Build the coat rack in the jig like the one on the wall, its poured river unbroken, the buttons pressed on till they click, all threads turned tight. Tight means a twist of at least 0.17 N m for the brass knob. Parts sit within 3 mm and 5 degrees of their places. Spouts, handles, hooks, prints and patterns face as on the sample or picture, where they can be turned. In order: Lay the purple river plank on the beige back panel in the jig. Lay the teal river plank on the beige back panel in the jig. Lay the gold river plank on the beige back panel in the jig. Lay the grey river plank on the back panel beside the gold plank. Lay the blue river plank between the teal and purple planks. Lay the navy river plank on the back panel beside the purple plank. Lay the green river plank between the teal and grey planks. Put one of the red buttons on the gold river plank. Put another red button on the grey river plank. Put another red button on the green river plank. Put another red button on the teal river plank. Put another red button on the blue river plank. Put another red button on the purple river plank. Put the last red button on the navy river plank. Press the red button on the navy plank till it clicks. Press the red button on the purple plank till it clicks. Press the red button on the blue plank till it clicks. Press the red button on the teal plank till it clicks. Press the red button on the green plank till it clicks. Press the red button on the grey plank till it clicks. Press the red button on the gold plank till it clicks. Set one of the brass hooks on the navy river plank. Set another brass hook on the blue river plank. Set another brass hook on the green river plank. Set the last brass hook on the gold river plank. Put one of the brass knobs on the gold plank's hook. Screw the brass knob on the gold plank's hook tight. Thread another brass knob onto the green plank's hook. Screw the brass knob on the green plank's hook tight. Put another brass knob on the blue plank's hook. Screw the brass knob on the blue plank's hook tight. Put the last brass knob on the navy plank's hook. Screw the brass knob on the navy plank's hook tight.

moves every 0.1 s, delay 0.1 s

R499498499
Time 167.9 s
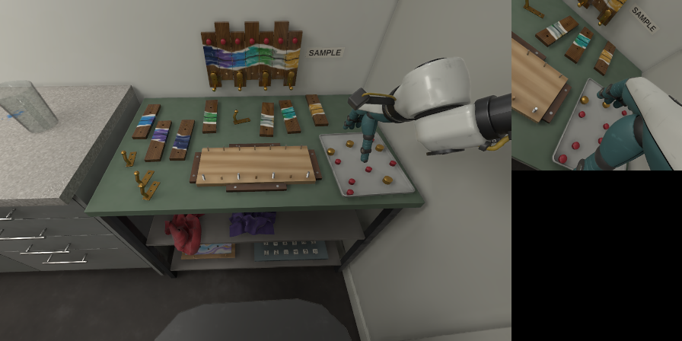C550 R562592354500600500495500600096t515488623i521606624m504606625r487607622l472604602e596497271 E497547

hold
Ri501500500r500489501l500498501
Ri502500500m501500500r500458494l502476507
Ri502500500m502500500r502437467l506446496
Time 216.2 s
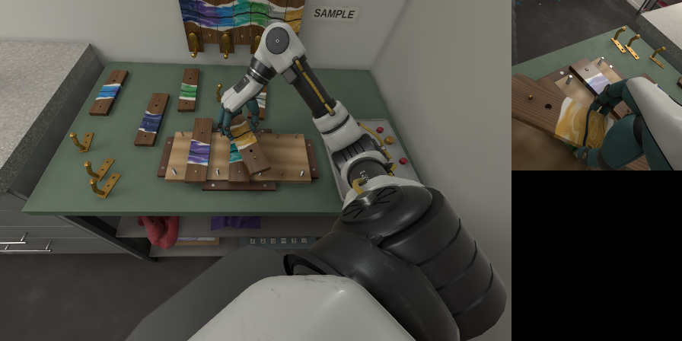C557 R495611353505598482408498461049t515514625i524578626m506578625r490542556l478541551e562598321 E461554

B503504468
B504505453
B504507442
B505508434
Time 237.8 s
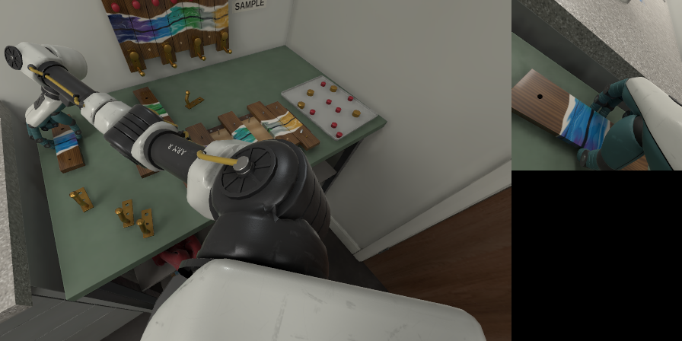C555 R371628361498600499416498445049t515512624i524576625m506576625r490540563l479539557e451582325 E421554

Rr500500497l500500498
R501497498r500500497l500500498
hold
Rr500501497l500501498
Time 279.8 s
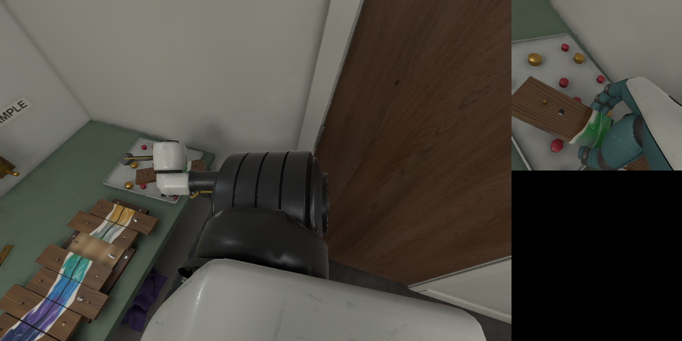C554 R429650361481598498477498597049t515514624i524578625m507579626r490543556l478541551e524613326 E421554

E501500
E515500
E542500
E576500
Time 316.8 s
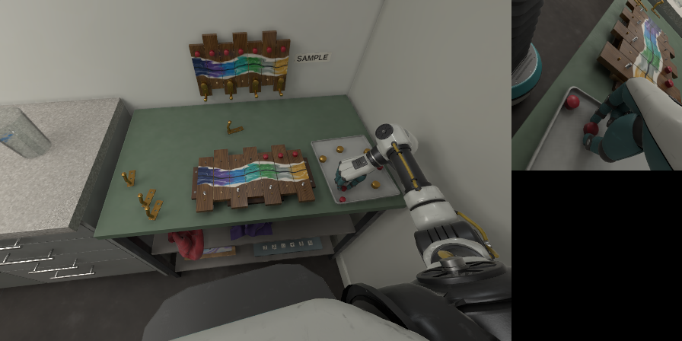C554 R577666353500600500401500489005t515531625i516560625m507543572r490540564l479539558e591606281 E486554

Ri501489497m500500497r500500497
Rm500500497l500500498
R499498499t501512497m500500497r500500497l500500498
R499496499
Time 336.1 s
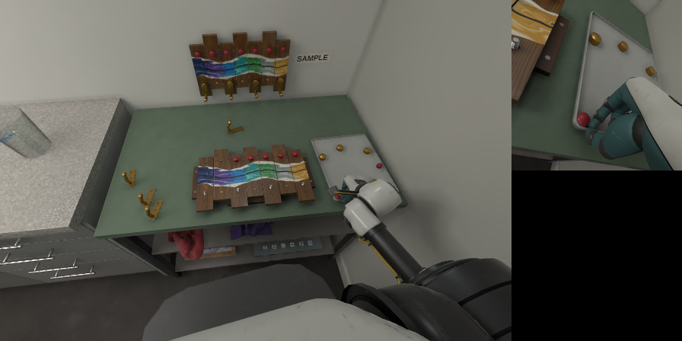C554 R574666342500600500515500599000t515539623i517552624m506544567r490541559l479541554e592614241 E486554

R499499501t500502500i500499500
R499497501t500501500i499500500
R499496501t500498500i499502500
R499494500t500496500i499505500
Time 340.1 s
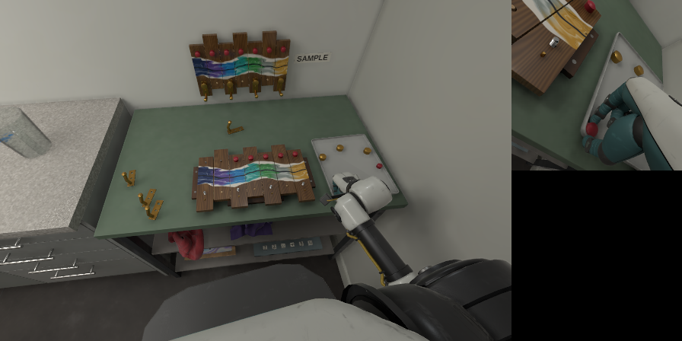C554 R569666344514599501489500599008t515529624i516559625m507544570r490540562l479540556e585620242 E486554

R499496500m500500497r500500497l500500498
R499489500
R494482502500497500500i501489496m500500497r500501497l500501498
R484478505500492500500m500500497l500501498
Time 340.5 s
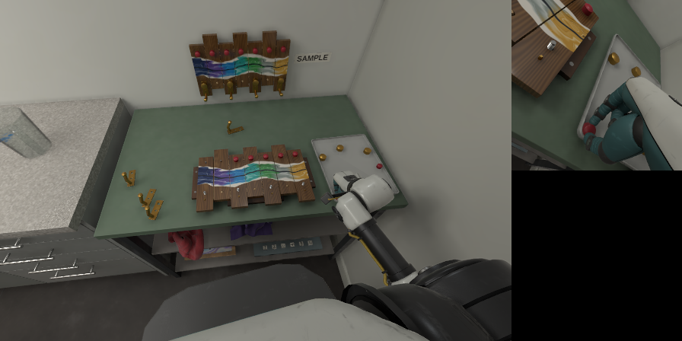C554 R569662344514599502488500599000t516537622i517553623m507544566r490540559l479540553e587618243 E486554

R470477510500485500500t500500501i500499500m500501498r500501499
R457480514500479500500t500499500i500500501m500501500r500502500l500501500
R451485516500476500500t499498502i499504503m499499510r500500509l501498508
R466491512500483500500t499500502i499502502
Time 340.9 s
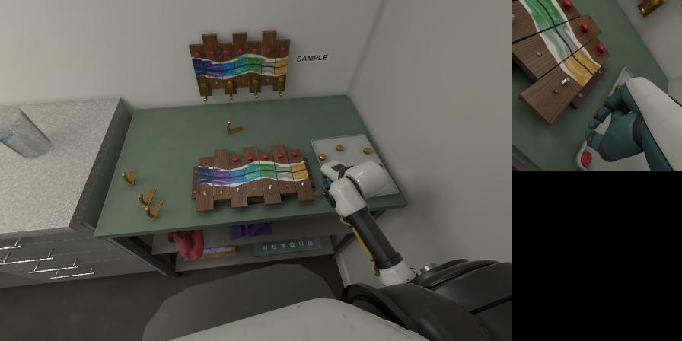C554 R553654349513599505462500592000t516537623i517552624m506544567r490541560l479540554e576625250 E486554

R487496505i500499501
Rt500504500i501496500
Rt500506500i500497500
hold
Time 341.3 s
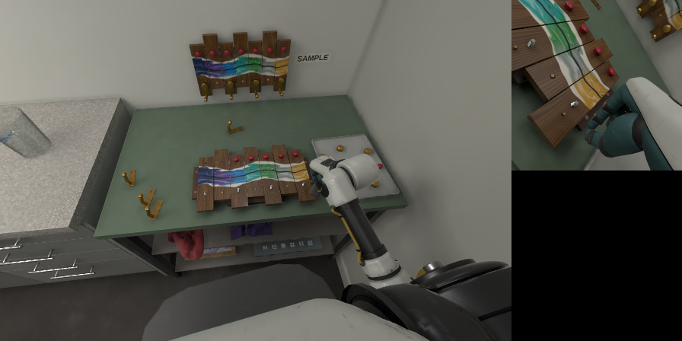C554 R551653350513599506456500590000t515538624i517552626m506543574r490541566l479539560e574626252 E486554

Rt500501499i500497499
Rt501505498i501493498m500500499r500500499l500500499
R501499500500503500500t501501499i501498499
R505500499500508501500t500491500i499510501m501500500
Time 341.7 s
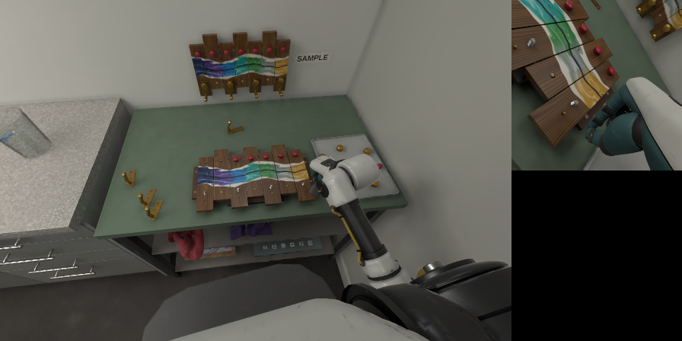C554 R551653350513599506457500590000t515539624i517551625m506543574r490541566l479539559e574626252 E486554

R510501498499514502500t500482500i498521501l500500501
R514502497499519503500t500482500i498524500r500500501l500500501
R517502496499522503500i499517498
R519502496499525504500t500494500
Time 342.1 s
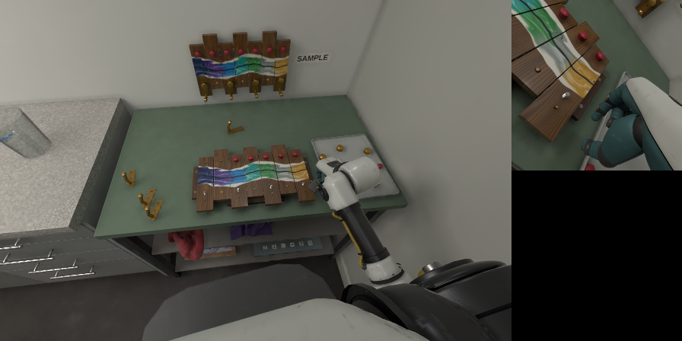C554 R556655349509600502482500598022t515521625i515572626m507543574r490541566l479539560e575625249 E486554

R520502496500527504500
R521503496500528504500
R519503496501526504500
R517502496501523503500
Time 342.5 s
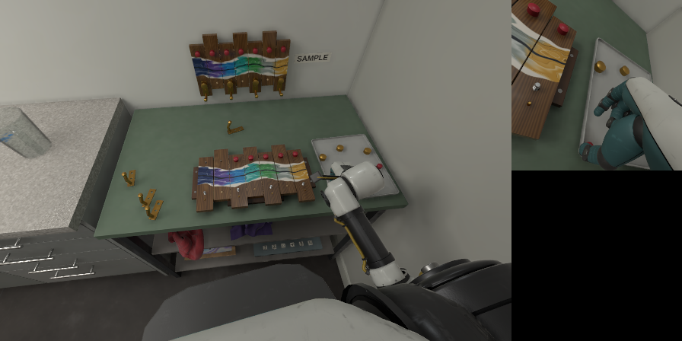C554 R564656348504600499516500599026t515518625i515575625m507543574r490541566l479539560e577624248 E486554

R513501497501518502500
R509500498500513502500
R504500499500508501500
hold
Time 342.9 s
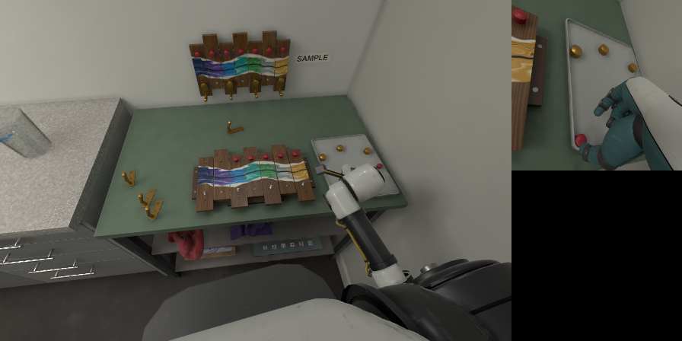C554 R570657346500600500540500592026t515518625i515575625m507543574r490541566l479539560e578624247 E486554

hold
R499504500
R499510500500499500500
R499513500
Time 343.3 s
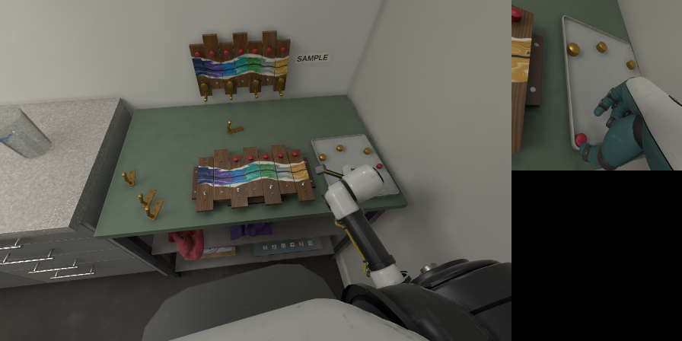C554 R570659346500600500540500592026t515518625i515575625m507543574r490541566l479539560e577624246 E486554

R499512500
R499509500
R499506501
R501502504
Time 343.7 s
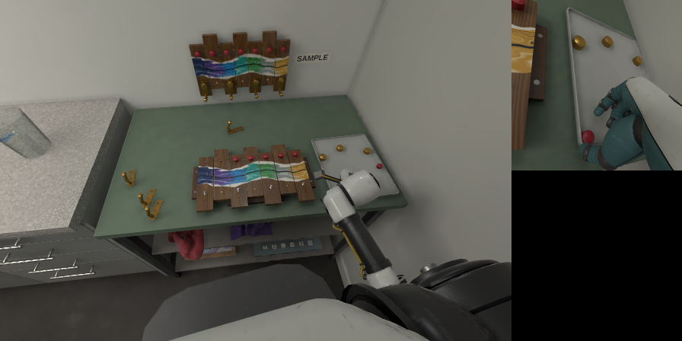C554 R570664346500600500540500592026t515518625i515575625m507543574r490541566l479539560e575625245 E486554

R504499507
R505498509
R505499509
R505499508
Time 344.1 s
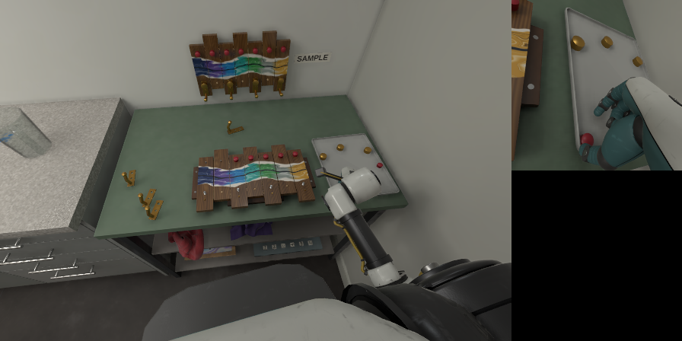C554 R572664350500600500540500592027t515518625i515575625m507543574r490541566l479539560e577624248 E486554

R505499508t500501500
R505499509
R504498508
R502492503
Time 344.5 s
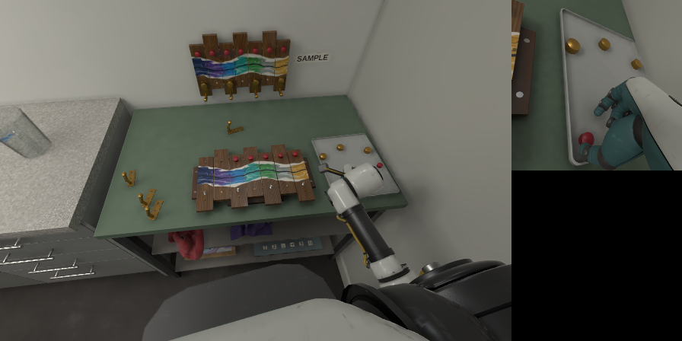C554 R574664353500600500540500592026t515518625i515575625m507543574r490541566l479539560e578623251 E486554

R499485498
R498483493
R497485490
R498490492
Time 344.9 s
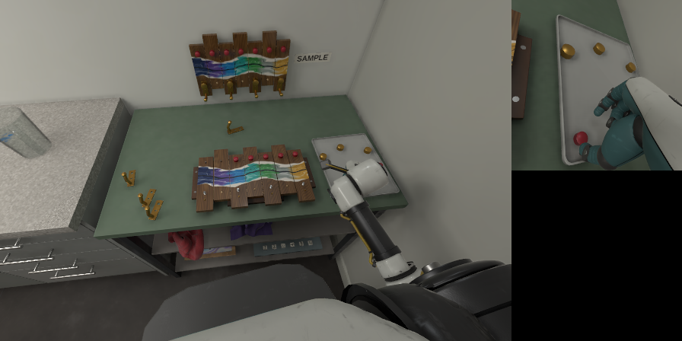C554 R574658351500600500540500592026t515518625i515575625m507543574r490541566l479539560e582621250 E486554

hold
hold
hold
hold
R498506500t500506500i500495500
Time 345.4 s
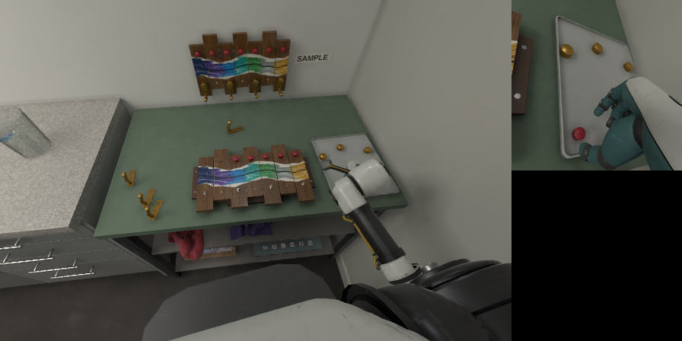C554 R574657350500600500540500592026t515518625i515575625m507543574r490541566l479539560e583621250 E486554

R498512499
R497515499t500505500i500495500
R498514499t500505500i500495500
R498511500t500505500i500495500
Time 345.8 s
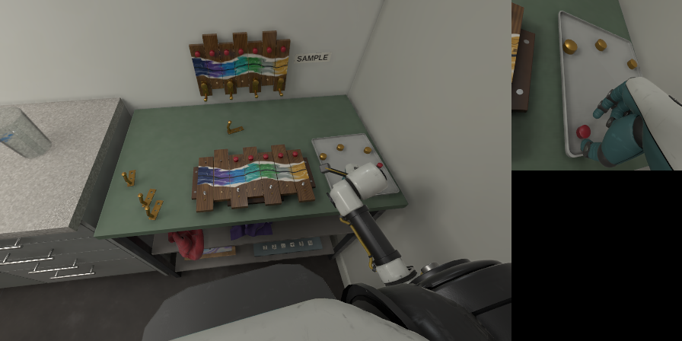C554 R573662350500600500540500592017t515524625i515570625m507543574r490541566l479539560e579623249 E486554

R499508500t500505500i500495500
Rt500505500i500495500
Rt500505500i500495500
R499499500t500505500i501495500
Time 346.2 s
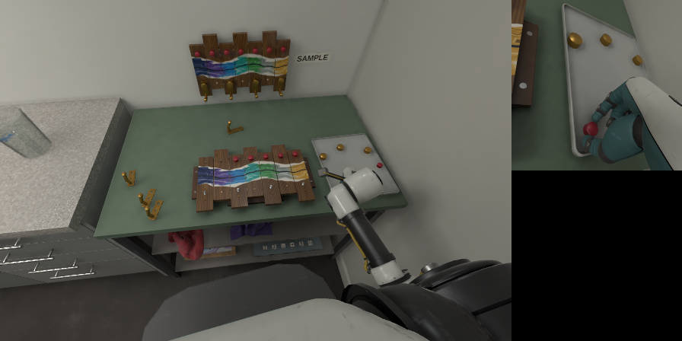C554 R573665350500600500540500592008t515530625i515564625m507543574r490541566l479539560e578624248 E486554

Rt500501500i500498500
Rt500505498i501495498r500500499l500500499
Rt500509497i501491497m500500497r500500497l501500498
Rt501512496i502489496l501500497
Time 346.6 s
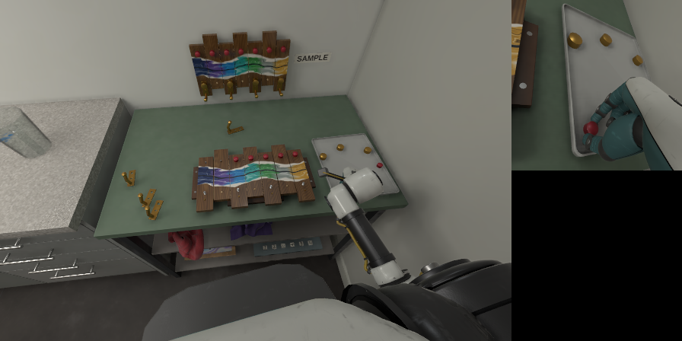C554 R573666350500600500540500592006t515532625i516562625m507543574r490541566l479539559e578624248 E486554

Rm500500497r500500497
Rm500500497r500500497l501500497
Rm500500497r500500497
Ri501489497m500500497r500500497l500500498
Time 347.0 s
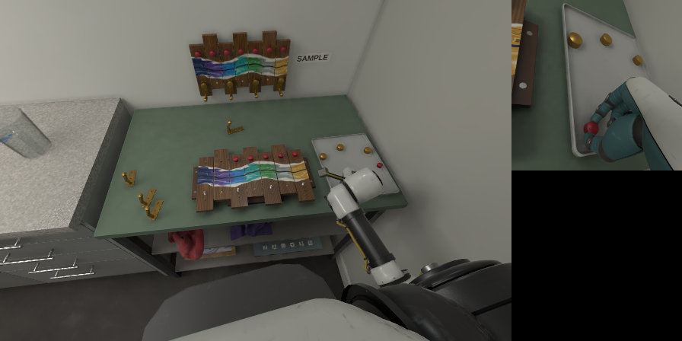C554 R573666350500600500540500592005t515533624i516562625m507543570r490541562l479539556e578624248 E486554

R498495500m500500497r500500497l500500498
R497488501500499500500
R488483503500494500500m500500497r500501497l500501498
R475481507500486500500
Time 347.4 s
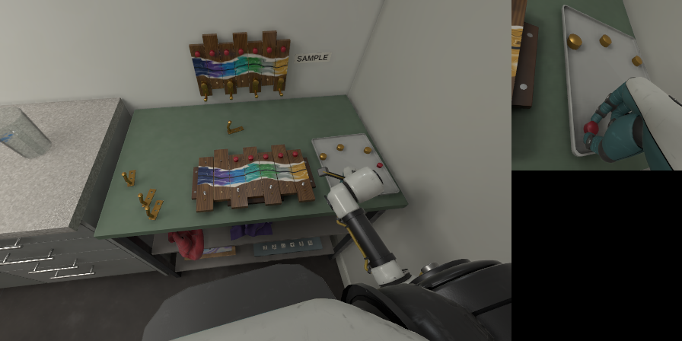C554 R573664350500600500540500592005t515533624i515562625m507543566r491540559l479539554e579623248 E486554

R462482510500479500500
R453482512500474500500m500501498r499501499l500501499
R449482514500472500500
R448482514500471500500
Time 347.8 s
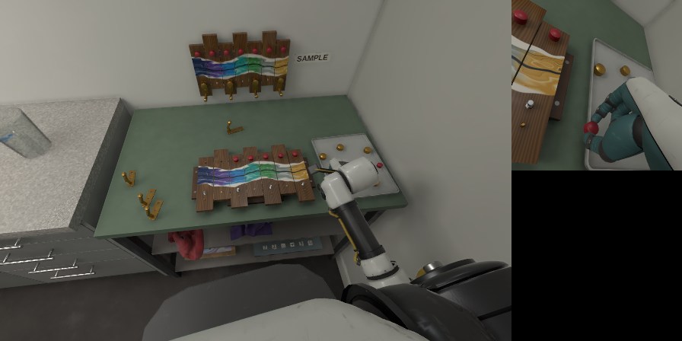C554 R557656354500600500508500600005t515533624i515562625m507544563r490542557l479540552e567628255 E486554

R447486514500471500500r500501499l500501499
R447492514500470500500
R445496515500469500500
R445497515500469500500
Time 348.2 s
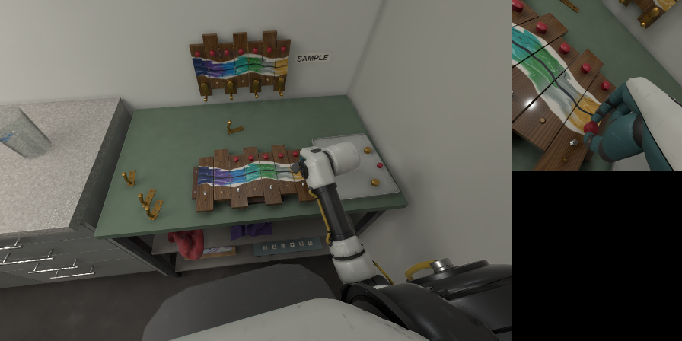C554 R535651360500600500466500594005t515533624i515562625m507544563r490543556l478542551e550630266 E486554

R445497514500469500500
R445496514500469500500
R445496514500470500500
R445496514500469501500
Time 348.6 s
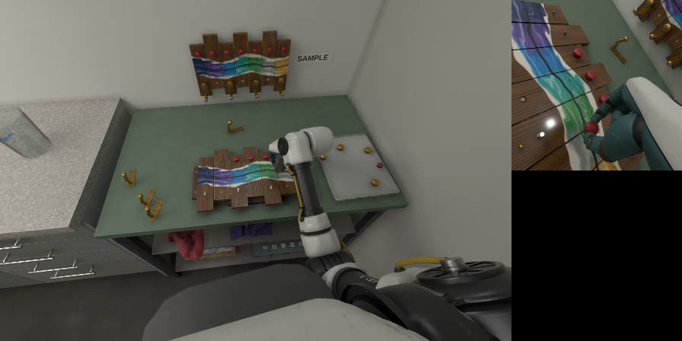C554 R512651367501600500429501570005t515533624i515562625m507544563r490543556l478542551e534626279 E486554

R446497514501469501500
R445497514501469500500
R446496513500470500500
R447496513500471500500
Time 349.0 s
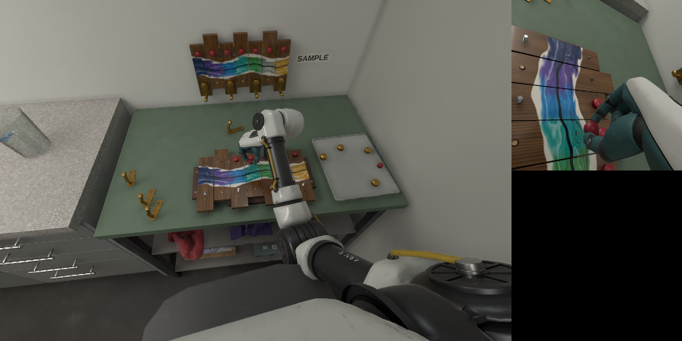C554 R489650373501600500405501532005t515533624i515562625m507544563r490543556l478542551e520615293 E486554

R452499512500473500500
R459503510501478501500
R469507507501483501500
R481510503500489500500
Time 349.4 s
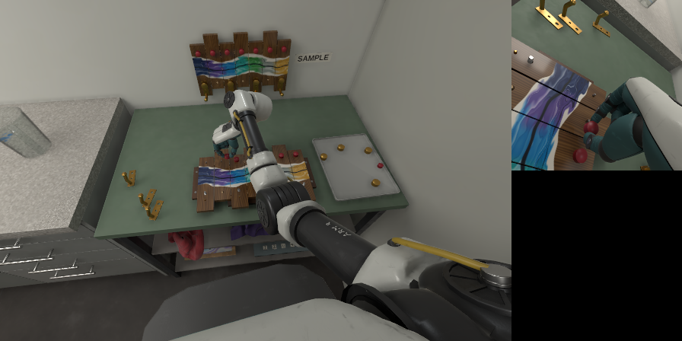C554 R471651378500600500400500496005t515533624i515562625m507544563r490543556l478542551e512598306 E486554

R491511500500495500500
R498508498
hold
hold
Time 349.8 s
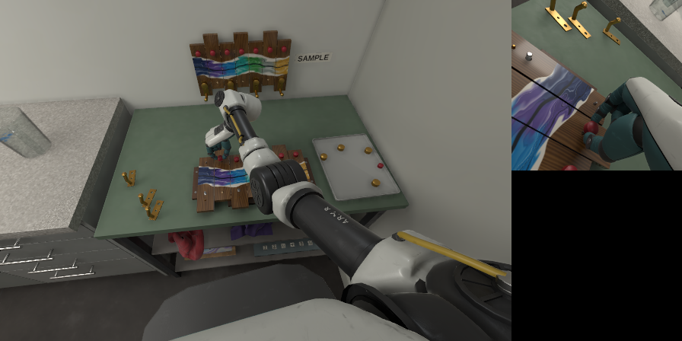C554 R467655378500600500401500489005t515533624i515562625m507544563r490543556l478542551e511594309 E486554

hold
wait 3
R500498498
hold
hold
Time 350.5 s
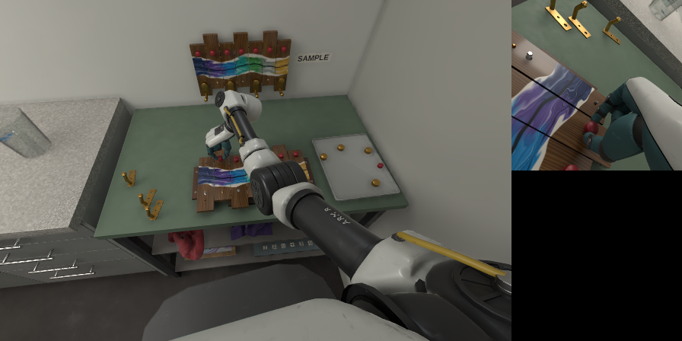C554 R467655378500600500401500489005t515533624i515562625m507544563r490543556l478542551e511595309 E486554

R499498498
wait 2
R500501499
R501504499
R501504499
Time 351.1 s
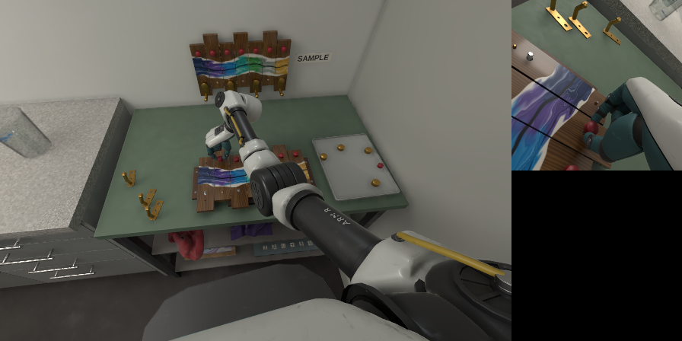C554 R467655378500600500401500489005t515533624i515562625m507544563r490543556l478542551e511595309 E486554

R500502499t503510497
R499501499
R499501498
R499500498t500511497
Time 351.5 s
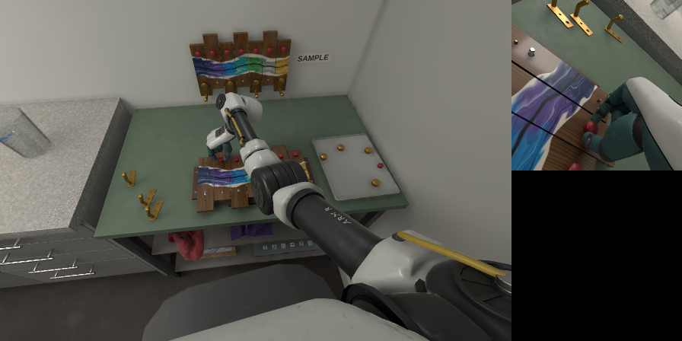C554 R468657378500600500401500489005t517533624i515562625m507544563r490543556l478542551e511594309 E486554

hold
hold
R499500498t500508498i501492498
R499501498t500503499i500497499
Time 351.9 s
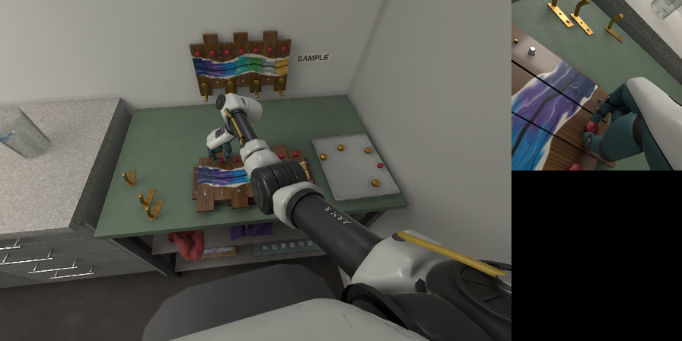C554 R468657378500600500401500489005t516533624i515562625m507544563r490543556l478542551e511594309 E486554

R499499499t501499500i500501500
R500495499t501497500i500503500
R500489498t501495500i500505500
R501483498t500487500i500513500m500501504r500500503l500499504
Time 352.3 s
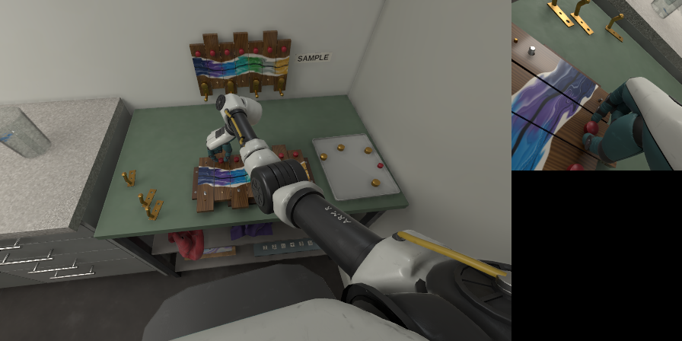C554 R468657378500600500401500489009t517530624i515564625m507544563r490543556l478542551e511595309 E486554

R509478499500505500500t499489500i500510500m499499506r500499504l500499503
R522477499500512500500t499493500m499500506r500498507l501498505
R539485499500521500500t499498500m499500506r500499504l500500503
R550494498500528500500m500500505r500500504l500501503
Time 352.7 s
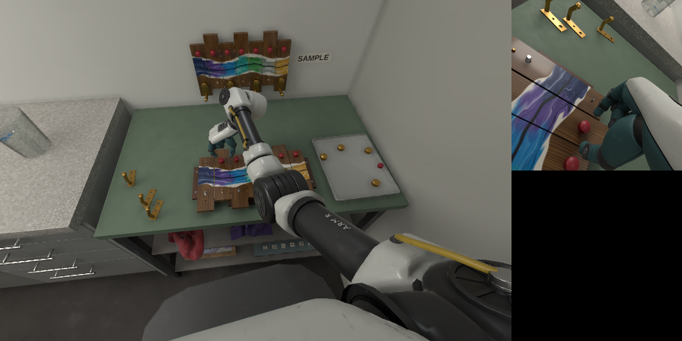C554 R474649378500600500400500501025t516519624i515575625m506544569r490541562l478540555e516604303 E486554

R557500498500531500500m500499504r500500502l500500502
R558501499500532500500m500500502r500500502
R557501499500532499500m500500501r500500502
R556501499500532499500l501500501
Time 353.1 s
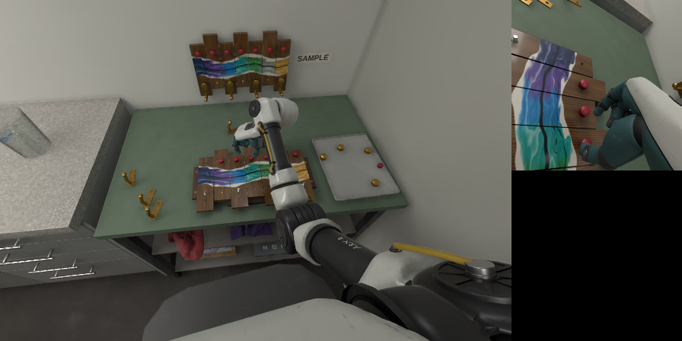C554 R497649378499600500410499544026t515519624i515575625m506544574r490541564l478540558e529618292 E486554

R556501499500531500500r500499501
R556501499500531500500l500500501
R556501499500532500500l500499501
R557501499500532500500
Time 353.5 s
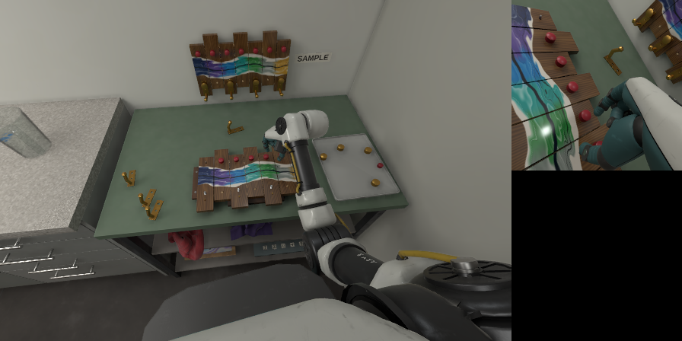C554 R521650378500600500439500579026t515519624i515575625m506544574r490540566l478540559e544624284 E486554

R556501499500531500500
R556501499500532499500
R556501499500532499500
R556502499500532500500
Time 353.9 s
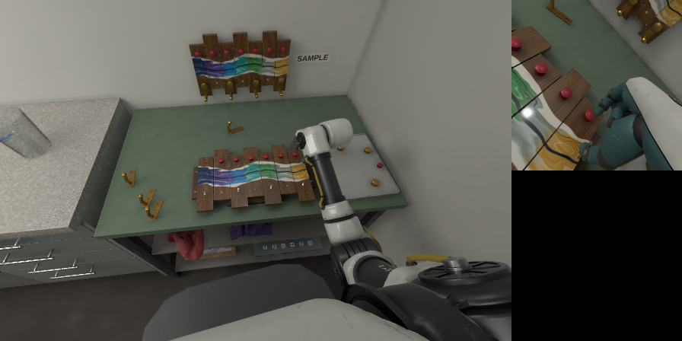C554 R545651378500600500480500598026t515519624i515575625m506544574r490540566l478539560e558625278 E486554

R556502499500531500500
R556502499500531499500
R556502499500532499500
R555502499500532500500
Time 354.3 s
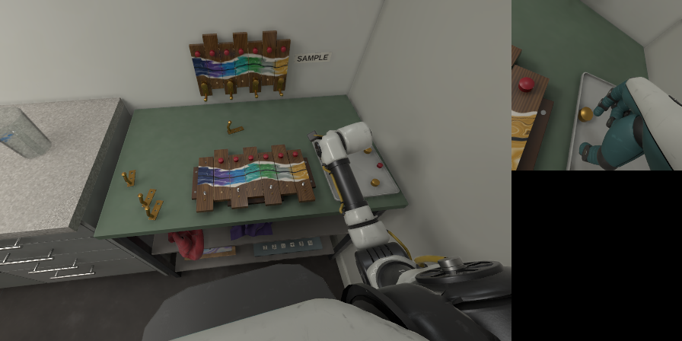C554 R566652378500600500520500598026t515519624i515575625m506544574r490540566l478539560e567623276 E486554

R556502499500532500500
R556501500500532500500
R556502499500532499500
R555501500500531499500
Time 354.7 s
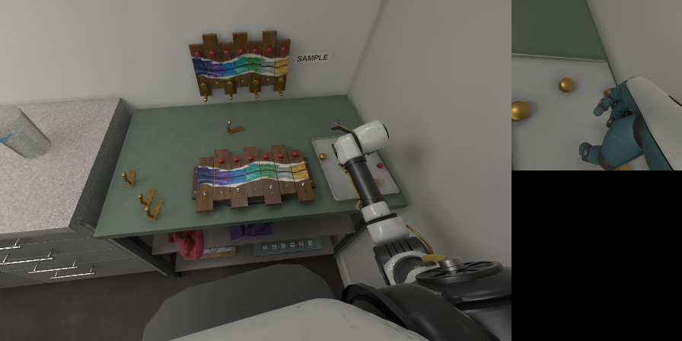C554 R592654378499600500566500575026t515519624i515575625m506544574r490540566l478539560e577617280 E486554

R550501499500529499500
R543500499500525500500
R531500499500518500500
R522499499500513499500
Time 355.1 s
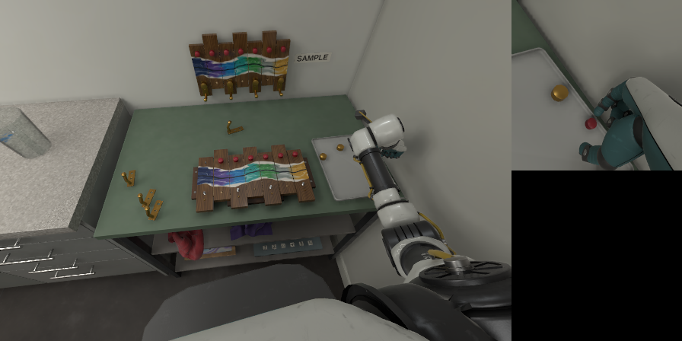C554 R611655378500600500588500547026t515519624i515575625m506544574r490540566l478539560e578613285 E486554

R511499499500507499500
hold
hold
hold
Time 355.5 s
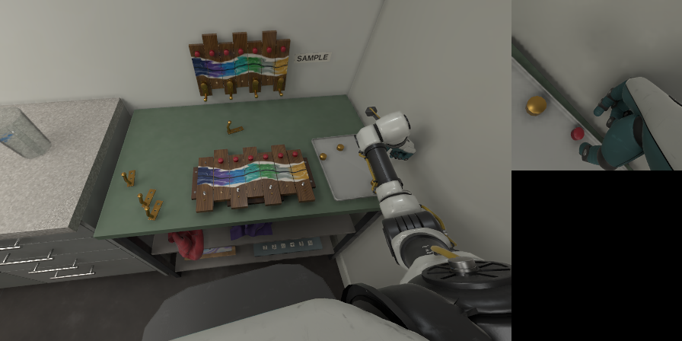C554 R617656378500600500593500536026t515519624i515575625m506544574r490540566l478539560e579611289 E486554

hold
hold
R499498500
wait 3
R495504496
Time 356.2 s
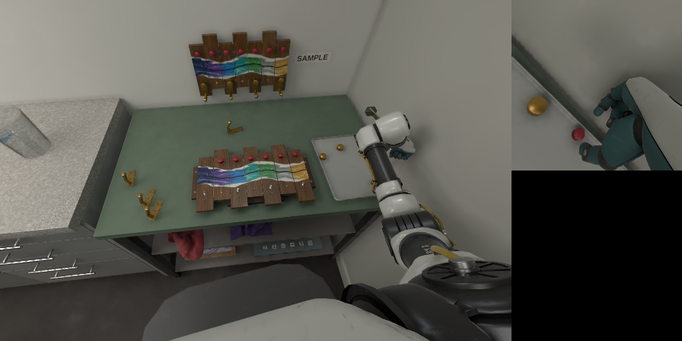C554 R617656378500600500593500536026t515519624i515575625m506544574r490540566l478539560e578611289 E486554

R493510494
R494513494
R496513496
R497511498
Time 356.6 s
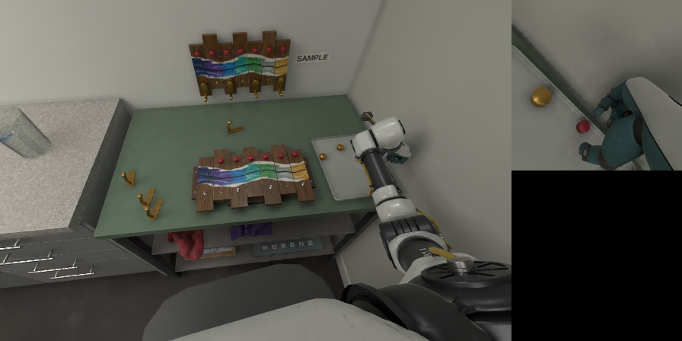C554 R615661377500600500593500536026t515519624i515575625m506544574r490540566l478539560e577613287 E486554

R498507499
R497502499
R493499498
R491498497
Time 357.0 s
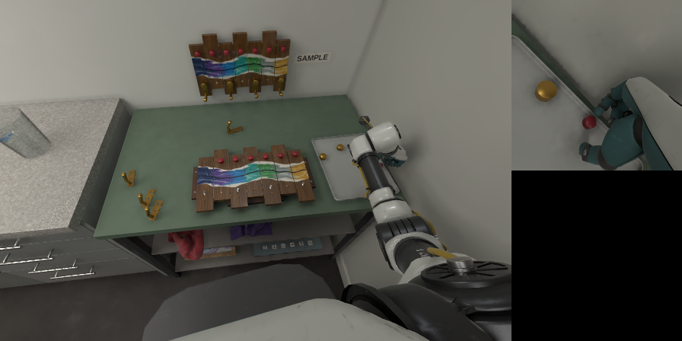C554 R614663377500600500593500537026t515519624i515575625m506544574r490540566l478539560e575614287 E486554

R491498498
R492498498
R492497498
R496491499
